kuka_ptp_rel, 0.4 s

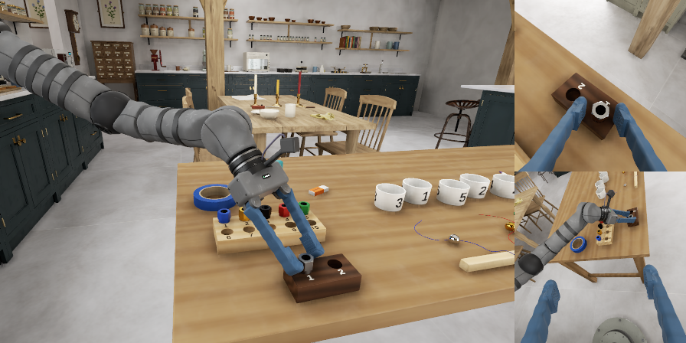R joints 69 49 -34 139 -124 101 19, 418 -88 388, 42 62 -66, 63 -73 -28, 124. L joints 54 18 -45 57 -144 57 -26, 810 133 53, 62 -36 -70, -51 -86 -1, 42. Camera 823 -280 348, -20 91 -35, 97 22 2

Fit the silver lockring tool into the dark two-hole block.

L: PTP_REL {A1 1.68, A2 4.85, A3 -1.16, A4 9.88, A5 -1.86, A6 7.11, A7 4.17}
L: GRIP(121.8)
